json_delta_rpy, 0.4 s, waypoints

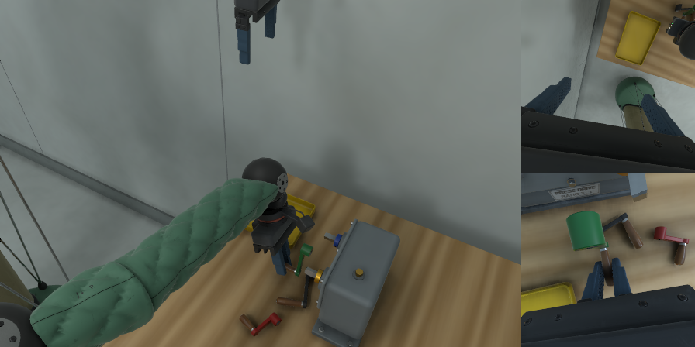R 754 262 37, 32 -19 -93, -7 -98 18, 14. L 574 513 386, 0 0 -100, 0 -100 0, 110. Camera 915 -226 821, -29 65 -71, 91 42 1

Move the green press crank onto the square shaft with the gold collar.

{"right": {"position": {"x": -4.2, "y": -60.6, "z": 5.4}, "rotation": {"roll": -17.6, "pitch": 2.3, "yaw": -0.6}, "grip": 0.00}, "left": {"position": {"x": -0.1, "y": 0.1, "z": -0.1}, "rotation": {"roll": -0.1, "pitch": 0.0, "yaw": 0.0}}}
